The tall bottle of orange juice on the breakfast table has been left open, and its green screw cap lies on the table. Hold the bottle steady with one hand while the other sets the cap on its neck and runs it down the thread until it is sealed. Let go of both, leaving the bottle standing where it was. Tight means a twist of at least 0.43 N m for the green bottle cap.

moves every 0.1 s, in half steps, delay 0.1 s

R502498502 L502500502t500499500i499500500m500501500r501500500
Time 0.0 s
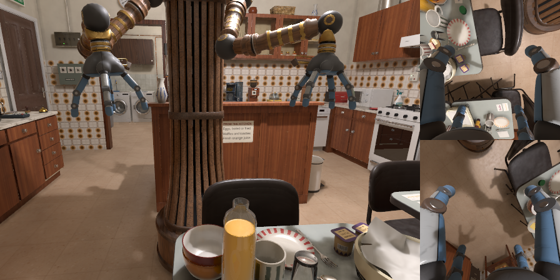C514 R415525456509600496533493406196t500390679i609500679m500609679r391500679e363469551 L601521478495599490433504575195t500610679i610500679m500390679r390500679e517465541

R504488500496502500500t500506500i494500500m500494500r506500500 L494498497500496500500t500494500i494500500m500506500r506500500
R508474499492506497500t500512500i489500500m500489500r511500500 L481496490500490502500t500488500i488500500m500512500r512500500
R512460497487510494500t500511500i489500500m500489500r511500500 L466494482500484502500t500489500i488500500m500512500r512500500
R517450496483514492500t500509500i489500500m500489500r511500500 L455494475502478502500t500491500i489500500m500511500r511500500
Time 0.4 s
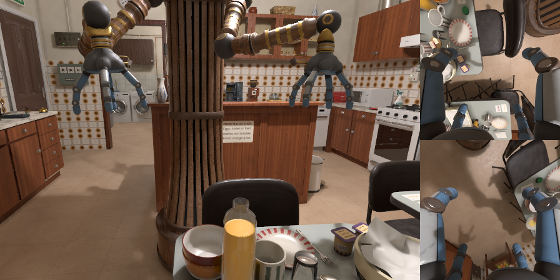C514 R416521455510599492530489405182t500399679i601500679m500601679r399500679e363469552 L598521476495599490430504571182t500601679i601500679m500399679r399500679e516464541

R521438492479516488500t500506500i489500500m500489500r511500500 L443494467502474502500t500494500i489500500m500511500r511500500
R526426487476520485500t500505500i489500500m500489500r511500500e504514519 L434492460504468502500t500495500i489500500m500511500r511500500
R532422485474522485500t500505500i491500500m500491500r509500500e506516517 L428492458506466503500t500495500i489500500m500511500r511500500
R536422484472520485500t500507500i496500500m500496500r504500500e513518513 L427490455504466500500t500493500i489500500m500511500r511500500
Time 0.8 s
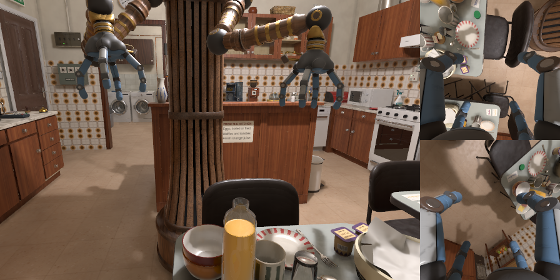C514 R421507451517595474515471405161t500408679i588500679m500588679r412500679e363473557 L584520468495599491416501554159t500592679i587500679m500413679r413500679e508460540

R540428482472520483500t500508500i497500500m500497500r503500500e519520512 L427490455504466500500t500492500i489500500m500511500r511500500
R544428481472520481500t500500501i494500500m500494500r506500500 L429488456504466500500t500491500i488500500m500512500r512500500
R549432479474518479500t500508501i479500500m500479500r521500500 L428490458504466500500t500491500i488500500m500512500r512500500
R553438476474518479500t500501500i500500499m500500499r500500499 L426490457504466500500t500491500i488500500m500512500r512500500e474460485
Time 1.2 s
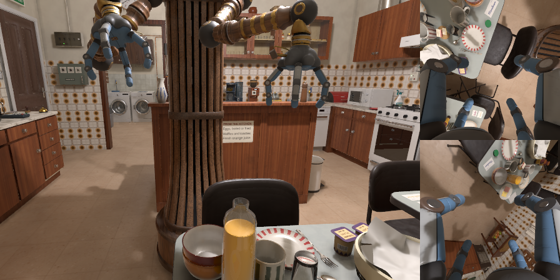C514 R430491446524585453496452412149t500413680i582500679m500582679r418500679e367478561 L568518458497600494405499530136t500582679i574500679m500426679r426500679e499453538

R557444472472518477500t500508499i494500500m500494500r506500500 L427488455504464500500t500491500i488500500m500512500r512500500e478456483
R562448471472516477500t500498499i511500500m500511500r489500500 L427488455504464500500t500491500i488500500m500512500r512500500e484460484
R566456467474516477500i507500500m500507500r493500500 L428488458502466500500t500490500i488500500m500512500r512500500
R569466463475516475500 L428486458502466500500t500488500i488500500m500512500r512500500
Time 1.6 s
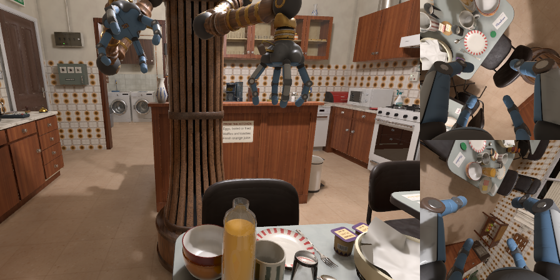C514 R442479439529570435475440424141t500418679i579500679m500579679r421500679e375483562 L552516448498600497400498503110t500571679i559500679m500440679r440500679e493444536

R571474462473514475500 L428486458502466500500t500488500i487500500m500513500r513500500
R571482458473512475500e551526508 L430486458502466500500t500488500i488500500m500512500r512500500
R567492457475512475500e547520507 L434486460502468500500t500487500i494500500m500506500r506500500
R557498460478510477500 L442486465502470500500t500487500i496500500m500504500r504500500
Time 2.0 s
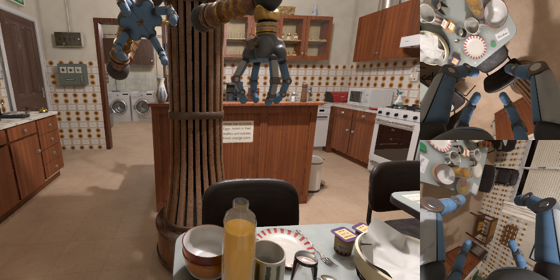C514 R457473429533551421456434439148t500416679i583500679m500583679r417500679e386488563 L536513438500600499403499477081t500556679i545500679m500455679r455500679e491437534

R546502463480506482500 L451488470502476500500t500498499i497500499m500503499r503500499
R538504466482504484500 L458490477500484500500t500494497i488500496m500512496r513500496
R529504471487504490500 L466488482498492500500t500496500i499500500m500501500r501500500
R521502476 L473488487t500494499i495500498m500505498r505500498
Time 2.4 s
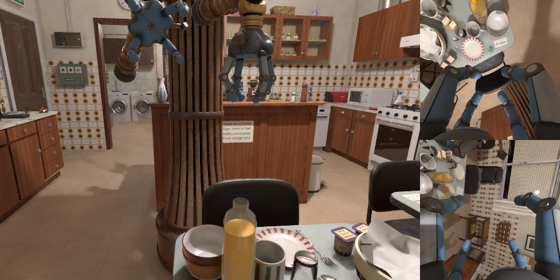C514 R466473420535536414444434450148t500416679i583500679m500583679r417500679e394491564 L525511431500600500407500462064t500546677i538500677m500462677r463500677e492432530

R512500485496500500500 L485494494t500488496i486500494m500514494r514500494
L496498500500500502500t500500501i504500501m500496501r496500501
Lt500499501i500500501m500500501r500500501
R504498502500500500500 Lt500505503i512500504m500488504r488500504
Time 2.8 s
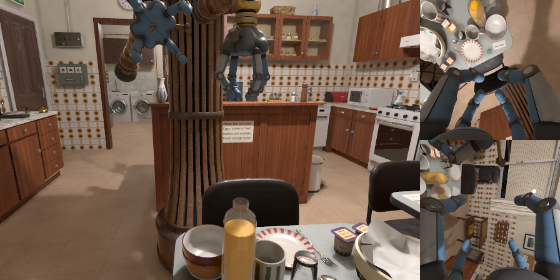C514 R467473417535534413443433452148t500416679i583500679m500583679r417500679e395491562 L522510429500600500408500461053t500539677i534500676m500466676r466500676e492430530

Li506500502m500494502
hold
hold
R502498504
R503498506 L503496506
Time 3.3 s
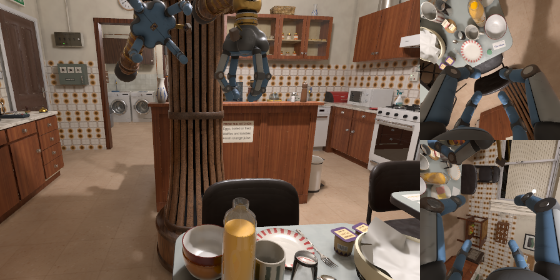C514 R468473416535534413443434451148t500416679i583500679m500583679r417500679e395490562 L522510429500600500408500462064t500542679i542500679m500458679r458500678e492430530

hold
hold
hold
hold
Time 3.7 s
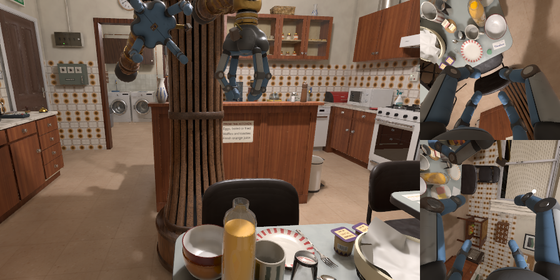C514 R468473417535534413443434451148t500416679i583500679m500583679r417500679e396491562 L522510429500600500408500462064t500542679i542500679m500458679r458500678e492430530

L504500504
R502504504e493502489 L504506504e509500491
R502514504e493512489 L502514504e509508491
R502522504e497520492 L500520502e511520491
R502526502e499526492 L502526502e513528493
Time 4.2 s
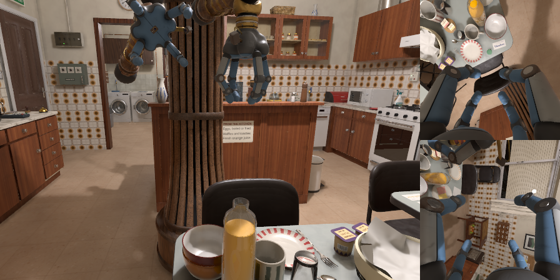C514 R468476417535534413443434451148t500416679i583500679m500583679r417500679e395492562 L522513429500600500408500462064t500542679i542500679m500458679r458500678e492431530

R502534502e499532492 L504536504e513536493
R504542502e499538494 L504542504e513540493
R504548504e500540496 L502548502e515544494
R502548504e500540498 L502548502e515544494
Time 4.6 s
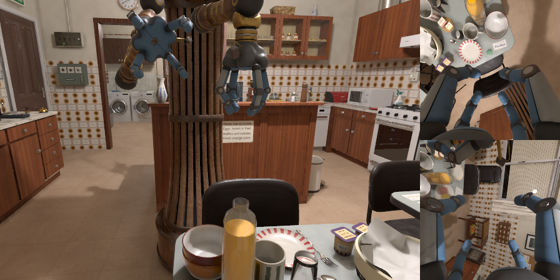C514 R468484417535534413443434451148t500416679i583500679m500583679r417500679e395500562 L523522429500600500408500462064t500542679i542500679m500458679r458500678e492439530

R502544504e500538496 L502544504e513542493
R502538502e499536492 L502538504e511538493
R502538502e499536492 L502538504e511538493
R502536504e497536492 L504536502e511538493
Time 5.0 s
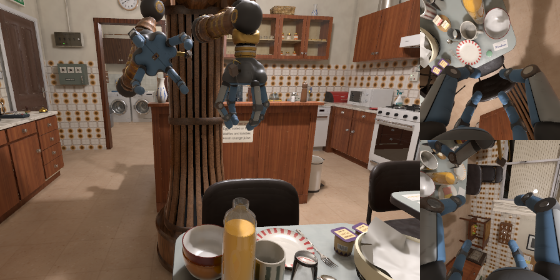C514 R468494417535534413443434451148t500416679i583500679m500583679r417500679e396509563 L522531429500600500408500462064t500542679i542500679m500458679r458500678e492449530

R504536504e497538492 L504538502e513540493
R502538502e499538492 L502540504e513540493
R502542502e499538494 L502542504e513540493
R502540504e499538494 L502538502e511540493
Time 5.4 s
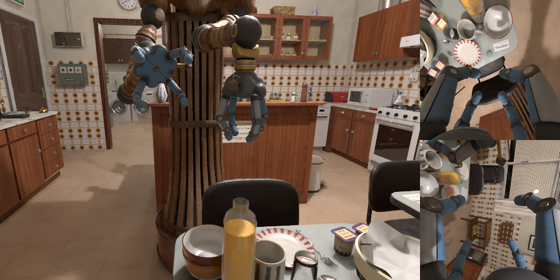C514 R468502417535534413443434451148t500416679i583500679m500583679r417500679e395518562 L523539429500600500408500462064t500542679i542500679m500458679r458500678e492458530

R502540504e499538494 L502540502e513542493
R504538502e499536492 L502538504e511540493
R504538502e499536492 L504538504e511538493
R502536502e497536492 L502536502e511538493
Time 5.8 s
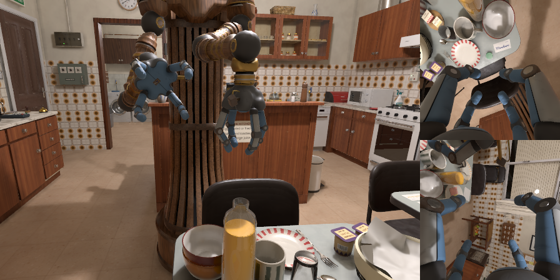C514 R468512417535534413443434451148t500416679i583500679m500583679r417500679e396528563 L523550429500600500408500462064t500542679i542500679m500458679r458500678e492467530

R502538504e499538494 L502540502e513540493
R502538504e499538494 L502540504e511540493
R502540502e499538494 L502540504e511540493
R502538502e497536492 L502538502e511540493
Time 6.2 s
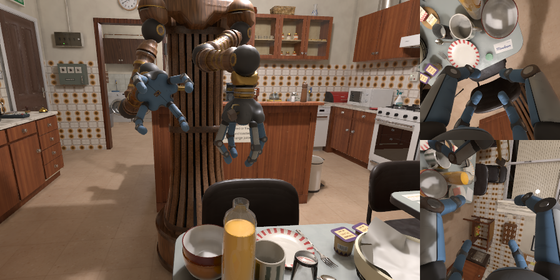C514 R468520417535534413443434451148t500416679i583500679m500583679r417500679e396537562 L523558429500600500408500462064t500542679i542500679m500458679r458500678e492476530

R502540502e499538494 L502540502e511540493
R502538502e499538494 L504538504e511540493
R502538504e499538494 L502538504e511540495
R502538504e499538494 L502538502e511540493
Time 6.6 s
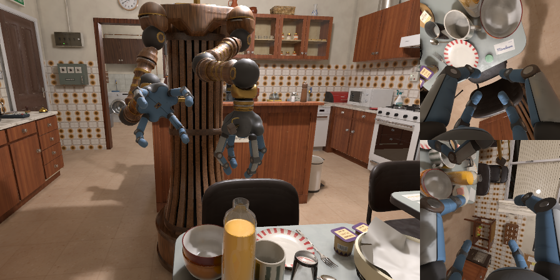C514 R468529417535534413443434451148t500416679i583500679m500583679r417500679e395546562 L523567429500600500408500462064t500542679i542500679m500458679r458500678e492485530

R502540502e499538492 L502538502e511540493
R502540502e499538492 L502540502e511540493
R502540502e499538494 L502542502e511542495
R502538502e499538494 L502540504e511542495
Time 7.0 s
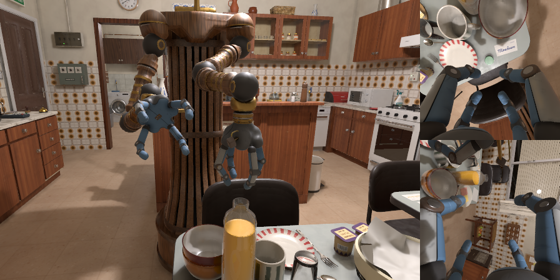C514 R468539417535534413443434451148t500416679i583500679m500583679r417500679e395555562 L522577429500600500408500462064t500542679i542500679m500458679r458500678e492494529

R502538502e499538494 L502538504e511540495
R502540504e499538494 L502538502e511540495
R502540504e499538494 L502540502e511540493
R502536502e497538492 L502536502e509538495
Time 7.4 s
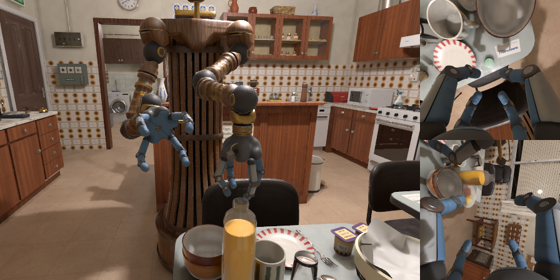C514 R468549417535534413443434451148t500416679i583500679m500583679r417500679e395564562 L523586429500600500408500462064t500542679i542500679m500458679r458500678e492503530

R502530502e495536487 L502530502e507536495
R502522502e495528489 L502522504e507530495
R502512502e497516492 L502514504e509518495
R502504502
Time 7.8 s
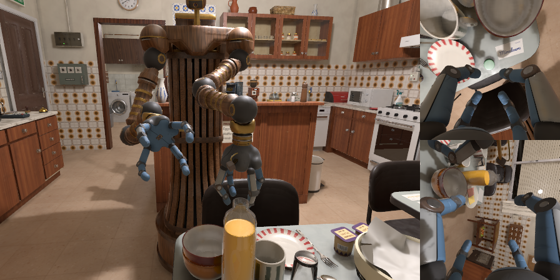C514 R468555417535534413443434451148t500416679i583500679m500583679r417500679e395572561 L523592429500600500408500462064t500542679i542500679m500458679r458500678e492511530

hold
L502500502
hold
hold
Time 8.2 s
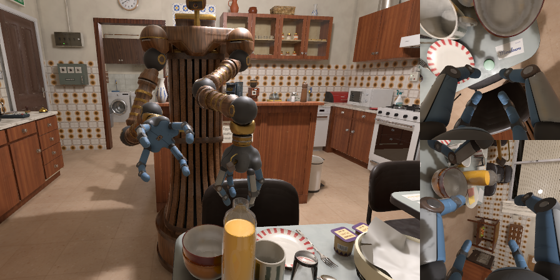C514 R468555417535534413443434451148t500416679i583500679m500583679r417500679e395573561 L523593429500600500408500462064t500542679i542500679m500458679r458500678e492512529

L502502502
L502516500
L502532498
L504550498
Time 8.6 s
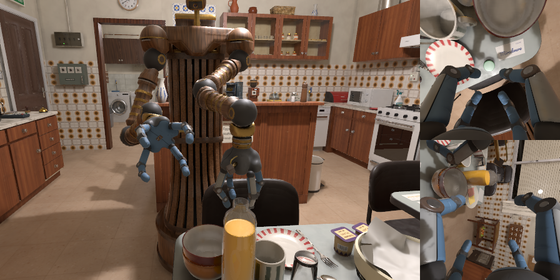C514 R468555417535534413443434451148t500416679i583500679m500583679r417500679e395573561 L523595429500600500408500461064t500542679i542500679m500458679r458500678e493512529

L502560498
L502564498
L502562498
L502556500498498500500
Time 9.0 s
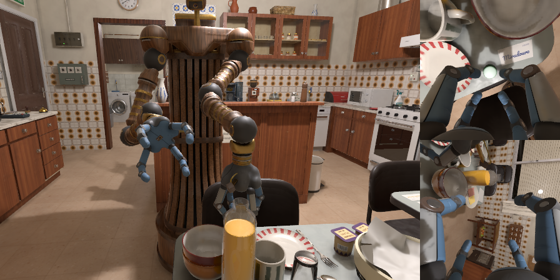C514 R468555417535534413443434451148t500416679i583500679m500583679r417500679e395573561 L523608428500600501408500462064t500542679i542500679m500458679r458500678e499517528

L502544502
L502530502
L502522502
L502512504
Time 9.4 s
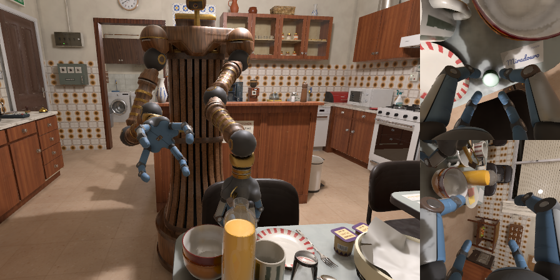C514 R468555417535534413443434451148t500416679i583500679m500583679r417500679e395573561 L523617428500600500408500461064t500542679i542500679m500458679r458500678e505521528

hold
L502498502
hold
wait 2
L500500502
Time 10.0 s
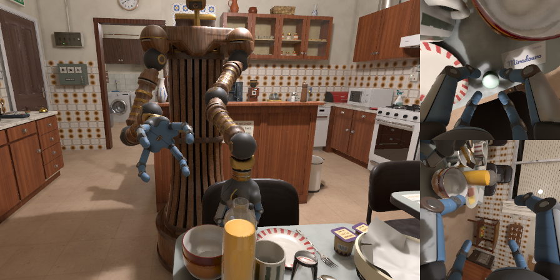C514 R468555417535534413443434451148t500416679i583500679m500583679r417500679e395573561 L523619427500600500408500461064t500542679i542500679m500458679r458500678e505521528

L500504502
L500506502
L502508502
L502508504
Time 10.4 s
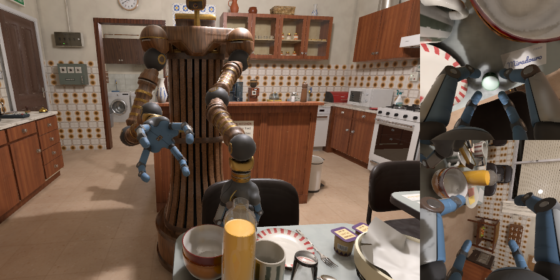C514 R468555417535534413443434451148t500416679i583500679m500583679r417500679e395573561 L523620427500600500408500461064t500542679i542500679m500458679r458500678e507521527

L502508504
L500508504
L502508504
L502508504
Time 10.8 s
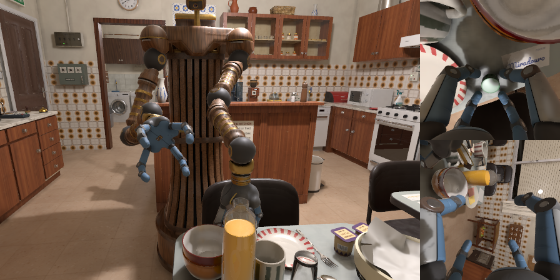C514 R468555417535534413443434451148t500416679i583500679m500583679r417500679e395573561 L523623427500600500408500461064t500542679i542500679m500458679r458500678e508522527

L502508504
L502498504
Li501500500
hold
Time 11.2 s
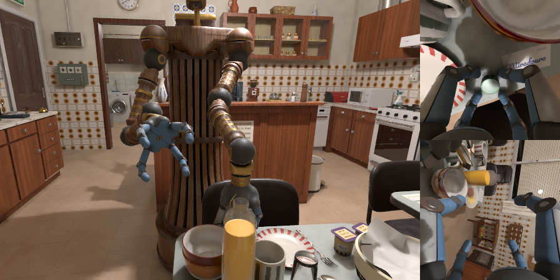C514 R468555417535534413443434451148t500416679i583500679m500583679r417500679e395573561 L523623427500600500408500461064t500542679i542500679m500458679r458500678e509522527

hold
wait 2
L504496504
Lt500497500i498500500m500502500r502500500
L502496504t500495500i496500500m500505500r504500500
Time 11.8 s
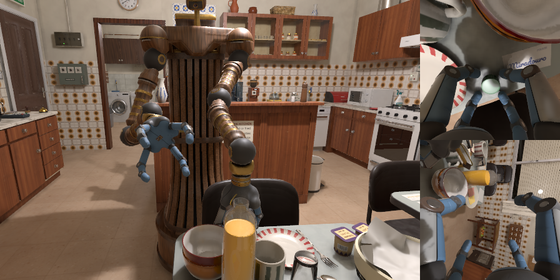C514 R468555417535534413443434451148t500416679i583500679m500583679r417500679e395573561 L523623427500600500408500461064t500542679i542500679m500458679r458500678e509522527

Li496500500
Lt500495500i495500500m500505500r504500500
Lt500495500i495500500m500505500r504500500
Lt500495500i495500500m500505500r504500500
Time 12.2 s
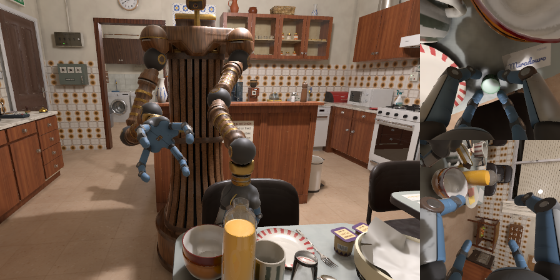C514 R468555417535534413443434451148t500416679i583500679m500583679r417500679e395573561 L523623427500600500408500461053t500536679i537500679m500463679r462500678e509522527

Lt500495500i495500500m500505500r504500500
Lt500495500i495500500m500505500r504500500
Lt500495500i495500500m500505500r504500500
Lt500495500i495500500m500505500r504500500
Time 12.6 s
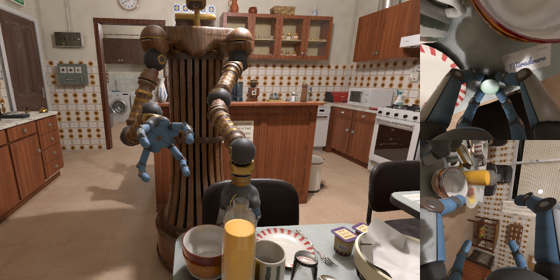C514 R468555417535534413443434451148t500416679i583500679m500583679r417500679e395573561 L523623427500600500408500461041t500530679i532500679m500469679r467500678e509522527

Lt500501500i495500500m500501500r504500500
Lt500501500i500500499r504500501
Lt500498499i498500499m500503499r501500500
Lt500488495i486500493m500516493r512500494
Lt500481491i475500487m500526486r522500487
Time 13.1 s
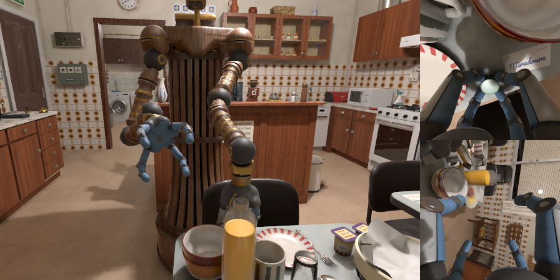C514 R468555417535534413443434451148t500416679i583500679m500583679r417500679e395573561 L523623427500600500408500461040t500529679i530500679m500470680r470500679e509522527

Lt500482491i474500487m500527486r523500487
Lm500526486
hold
Lr521499489
